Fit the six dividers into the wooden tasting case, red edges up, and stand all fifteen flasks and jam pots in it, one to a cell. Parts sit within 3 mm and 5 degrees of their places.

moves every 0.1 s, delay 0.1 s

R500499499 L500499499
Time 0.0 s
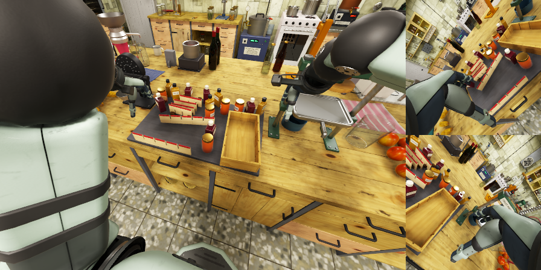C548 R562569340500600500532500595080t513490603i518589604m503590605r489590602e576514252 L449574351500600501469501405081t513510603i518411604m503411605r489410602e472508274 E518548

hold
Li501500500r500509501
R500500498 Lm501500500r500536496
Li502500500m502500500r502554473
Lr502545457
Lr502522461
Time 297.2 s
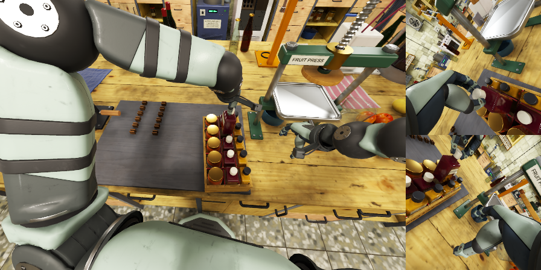C556 R568603312500600500497500600070t513498605i520581606m506581605r491534555e613536241 L523595344500600501465501406017t513477604i520447606m505448605r492464547e457516295 E513556

hold
hold
L499502499
L498505499500500499500
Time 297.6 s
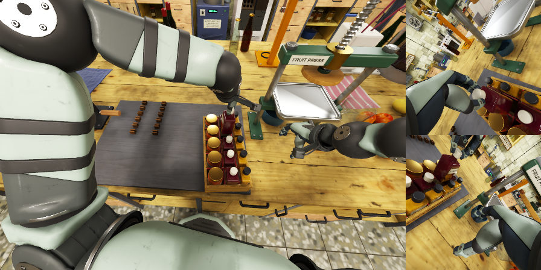C556 R568603312500600500497500600070t513498605i520581606m506581605r491534555e613536241 L523595344500600501465501406017t513477604i520447606m505448605r492464547e458516295 E513556

L497508499500500498500
L497510500500500497500
L498512499
L498514499499500498500
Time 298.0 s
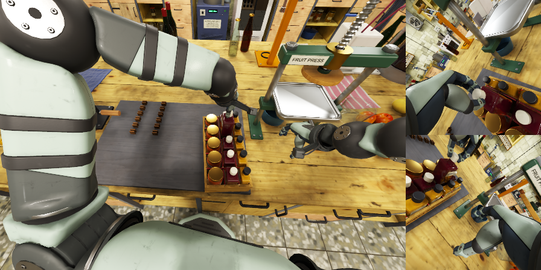C556 R568603312500600500497500600070t513498605i520581606m506581605r491534555e613536241 L523600344503600501465502406017t513477604i520447606m505448605r492464547e457518298 E513556

L499517499
L499519499e504513512
L499523499
L499524499
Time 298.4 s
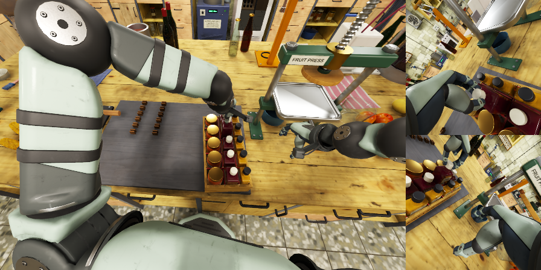C556 R568603312500600500497500600070t513498605i520581606m506581605r491534555e613536241 L523610344504600500465501406017t513477604i520447606m505448605r492464547e458523302 E513556

L499521499
L498517499t501489497i499507497m500504498
L498512499t500496499i500502499m500501499
L499507498t500501500i500499500m500499500
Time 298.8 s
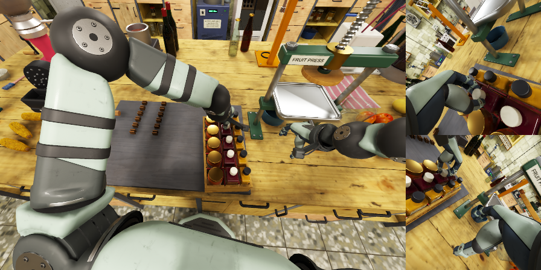C556 R568603312500600500497500600070t513498605i520581606m506581605r491534555e613536241 L522618344504600500465502406018t512477604i520446606m505448605r492464547e460527305 E513556

L499502499
Lt500501500i500499500m500499500
Lt500501500
Lt500503500i500497500m500497500
Lt500506500i499492500m500492500r500501502
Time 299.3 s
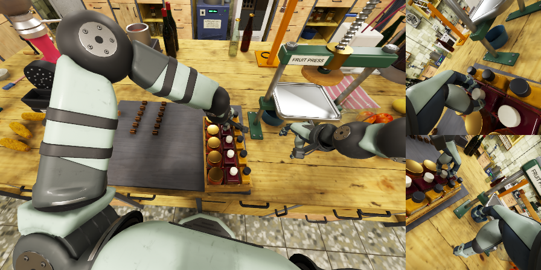C556 R568603312500600500497500600070t513498605i520581606m506581605r491534555e613536241 L523619345504600500465502406022t512479604i520444606m505446605r492464547e461528306 E513556

Li499491499m500491500r500502505
Lt500503500i500495499m500494500r500502506
Lr500501505
L499495499i500501500r500500504
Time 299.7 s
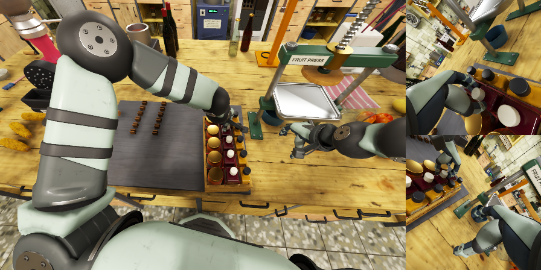C556 R568603312500600500497500600070t513498605i520581606m506581605r491534555e613536241 L523619344504600500465501406034t512484604i520437605m505438605r492466552e461528306 E513556

L499487499
L496482500
L492483500
L481485501t500504500i500496500m500496500
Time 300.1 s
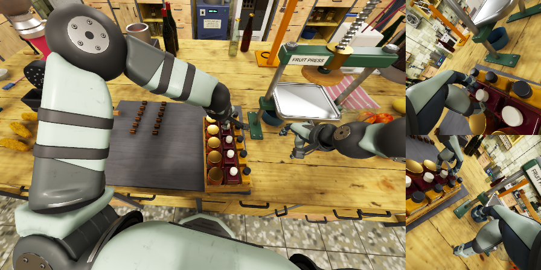C556 R568603312500600500497500600070t513498605i520581606m506581605r491534555e613536241 L522613345504600500465502406034t512484604i520438605m505437605r492466555e458524303 E513556

L467487503t500507500i500493500m500493500
L456488504t500510500i500490500m500490500
L449489505t500511500i500489500m500489500
L447491506t500512500i500489500m500489500e448501493
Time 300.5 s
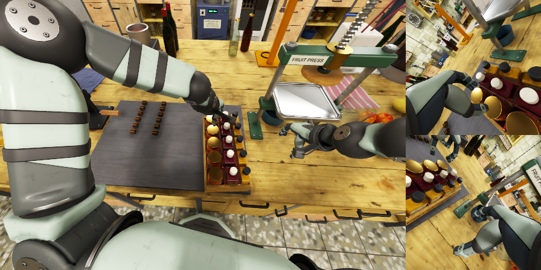C556 R568603312500600500497500600070t513498605i520581606m506581605r491534555e613536241 L504608347504600500465502406053t512493604i520428605m505428605r492466555e440521301 E513556

L447492505i500491500m500491500
L447492505i500495500m500495500
L447492505
R499499499 L448493505
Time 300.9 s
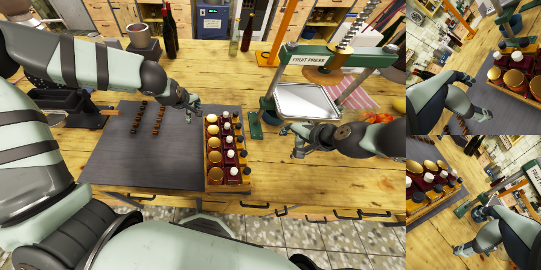C556 R568603312500600500497500600070t513498605i520581606m506581605r491534555e613536241 L484605349505600500464502407070t512501604i520419605m505419605r492466555e418523294 E513556

L450494505
L459495504
L471497503e477512490
L483498502
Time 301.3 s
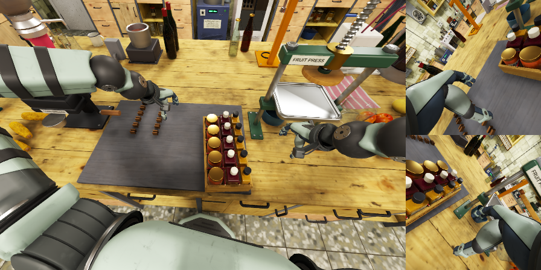C556 R568603312500600500497500600070t513498605i520581606m506581605r491534555e614536241 L465603351505600500464502407070t512502604i520419605m505419605r492466555e403528287 E513556

hold
hold
hold
hold
